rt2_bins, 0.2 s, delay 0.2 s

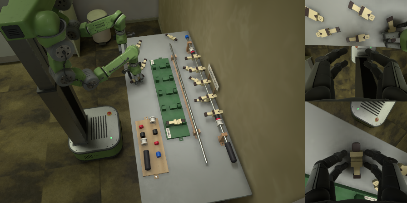R 417 -21 14, 1 0 -100, -44 90 0, 41, tips 18 -29 146, 18 28 146, -18 28 146, -18 -29 146. L 362 140 141, 0 0 -100, 0 -100 0, 42, tips 18 29 147, 18 -29 147, -18 -29 147, -18 29 147. Base. Camera 375 -1054 1231, 9 56 -82, 99 -17 -1

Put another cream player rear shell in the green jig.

0 128 128 128 128 128 128 193 128 130 128 128 126 128 128 126 128 128 130 128 128 128 128 128 128 128 168 128 128 128 128 128 128 128 128 128 128 128 128 128 128 128
